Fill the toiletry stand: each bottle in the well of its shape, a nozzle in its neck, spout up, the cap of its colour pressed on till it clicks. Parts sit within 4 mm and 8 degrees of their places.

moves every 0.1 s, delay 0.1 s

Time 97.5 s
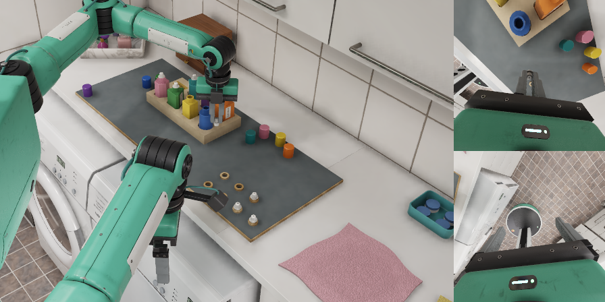C539 R477703422501600500497500400110e443662337 L498743587500600500600500496011e412687626

L495489557
L494490556
L495492554
L495494551
L495498543
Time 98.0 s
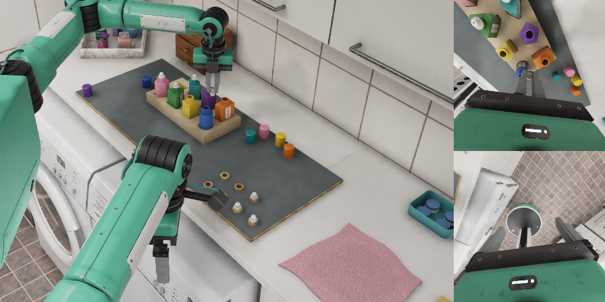C539 R477703422501600500497500400110e443662337 L495739617500600500600500496011e402688629

L496501534
L497505521
L498508510
L498506503
hold
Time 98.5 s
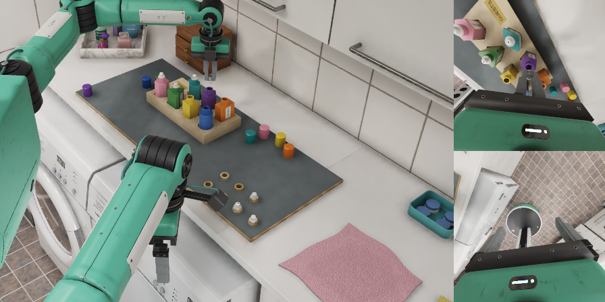C539 R477703422501600500497500400110e443662337 L493741630500600500600500496011e400689629

hold
L499498499
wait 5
L499498498
hold
hold
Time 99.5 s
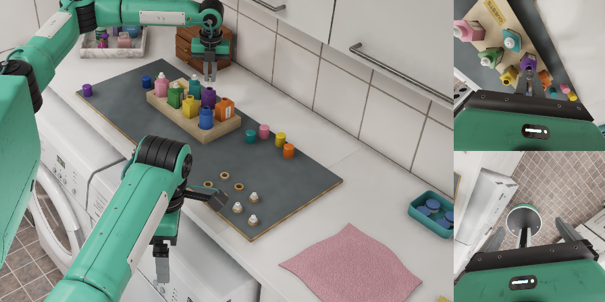C539 R477703422501600500497500400110e443662337 L493742630500600500600500496011e400689629

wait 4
L499505498
L499510498500500499500
L499513498
L498511499
L498509499
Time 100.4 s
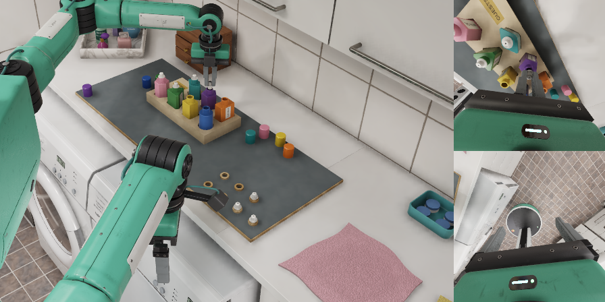C539 R477703422501600500497500400110e443662337 L493746630501600500600499496011e399689629

L499508499
hold
hold
hold
L499500499500500500515
hold
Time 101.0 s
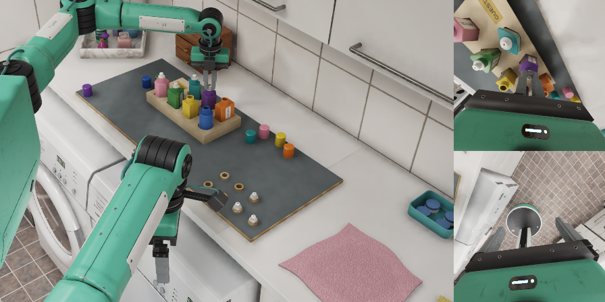C539 R477703422501600500497500400110e443662337 L493748630501600500600499496013e400690629

hold
hold
L498493498
L499481497
L502476489
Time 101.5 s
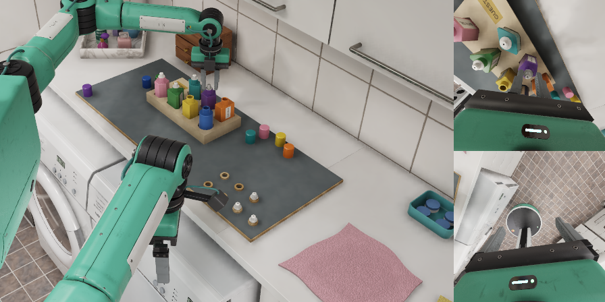C539 R477703422501600500497500400110e443662337 L493748630501600500600499496026e400690629

L506481476
Re501501501 L509491463500500500500e516494496
L513498453
L515502448
L514506446
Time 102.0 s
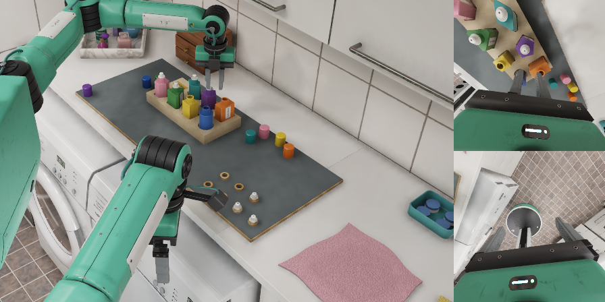C539 R477703422501600500497500400110e443663337 L498741616501600500600499496026e405688628

L514507447
L514507447
L514509447e532498486
L514509447e533496484
L514509447
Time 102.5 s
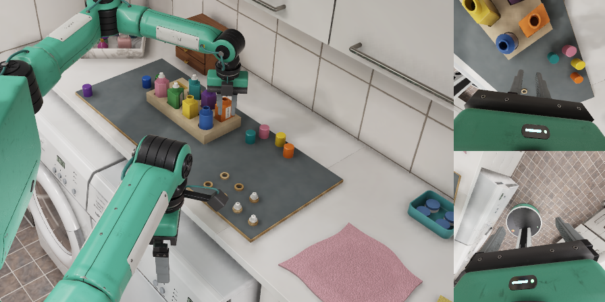C539 R477703422501600500497500400110e443662337 L507746589501600500600499496026e420687623

L513510447
L513511448
L514512449
L514513449
L514513448e536504470
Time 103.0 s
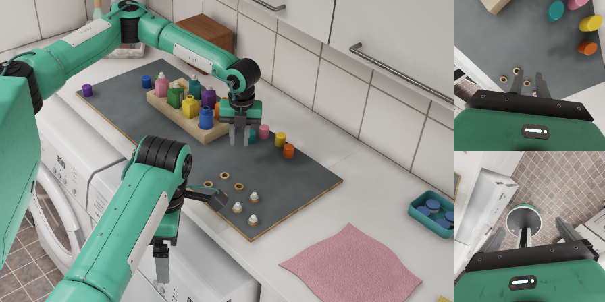C539 R477703422501600500497500400110e443663337 L516752562501600500600499496026e438687613

L513514450e535504468
L512514455e531505469
L510515462e526507471
L508514470
L505513480
